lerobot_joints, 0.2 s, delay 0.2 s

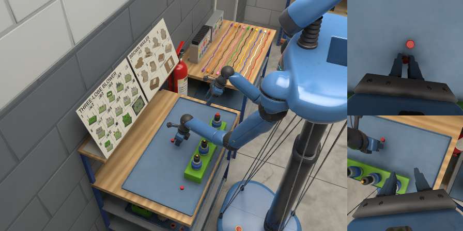R joints -2 -4 127 11 -100 159, 464 -162 228, 38 19 -90, 46 -89 0, 47. L joints -21 19 63 -5 -69 -160, 563 49 21, 24 -1 -97, -4 -100 0, 19. Torso joints 809. Base. Camera 41 1214 1557, 30 -63 -71, -91 -41 -2
{"right_j1.pos": -1.9, "right_j2.pos": -3.9, "right_j3.pos": 126.8, "right_j4.pos": 10.5, "right_j5.pos": -99.7, "right_j6.pos": 158.7, "right_grip.pos": 50, "left_j1.pos": -21.0, "left_j2.pos": 18.7, "left_j3.pos": 62.8, "left_j4.pos": -4.9, "left_j5.pos": -68.5, "left_j6.pos": -159.9, "left_grip.pos": 20, "t1.pos": 808.7, "forward.pos": 0.0, "left.pos": 0.0, "turn_left.pos": 0.0}

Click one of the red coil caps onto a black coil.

{"right_j1.pos": -2.0, "right_j2.pos": -4.0, "right_j3.pos": 126.9, "right_j4.pos": 10.5, "right_j5.pos": -99.7, "right_j6.pos": 158.7, "right_grip.pos": 50, "left_j1.pos": -21.2, "left_j2.pos": 15.2, "left_j3.pos": 73.5, "left_j4.pos": -4.8, "left_j5.pos": -75.7, "left_j6.pos": -160.4, "left_grip.pos": 0, "t1.pos": 808.7, "forward.pos": -0.1, "left.pos": 0.1, "turn_left.pos": 0.0}
